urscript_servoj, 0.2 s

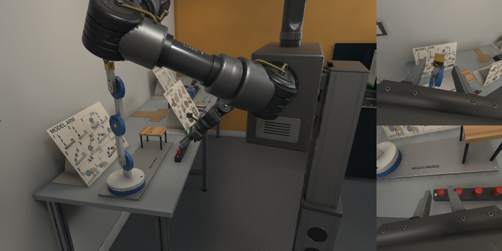R joints 43 47 -81 117 -11 -54 -101, 520 -179 92, 68 28 -68, 38 -93 -1, 36. L joints 118 35 -83 117 -75 -23 -26, 611 146 559, 82 -27 -50, -31 -95 0, 60. Torso joints 825. Base. Camera -5 895 679, 38 -84 -38, -91 -41 -2
servoj([0.7551, 0.8177, -1.4111, 2.0433, -0.1979, -0.9360, -1.7578]) # right
rq_move(171) # right
servoj([2.0603, 0.6188, -1.4413, 2.0438, -1.3043, -0.4072, -0.4585]) # left
rq_move(117) # left
set_torso([0.825])
set_base([0.000, 0.000, 0.0000])

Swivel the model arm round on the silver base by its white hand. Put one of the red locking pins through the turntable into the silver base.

servoj([0.7521, 0.8166, -1.4119, 2.0363, -0.1897, -0.9305, -1.7656]) # right
rq_move(178) # right
servoj([2.0547, 0.6170, -1.4426, 2.0400, -1.3006, -0.4128, -0.4633]) # left
rq_move(129) # left
set_base([0.000, 0.000, 0.0002])
